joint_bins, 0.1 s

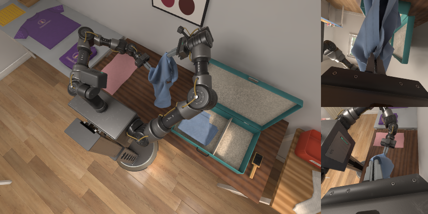R joints 141 30 -115 76 -48 83 66, 494 -145 625, -27 70 -67, 93 36 0, 2. L joints 106 36 -120 106 10 33 -91, 496 10 378, -17 -95 -27, 98 -18 0, 4. Torso joints 778. Base. Camera -15 -450 1261, 31 24 -92, 56 -83 -3

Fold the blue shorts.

127 134 130 134 126 122 129 0 136 130 129 127 122 134 132 12 128 128 128 128
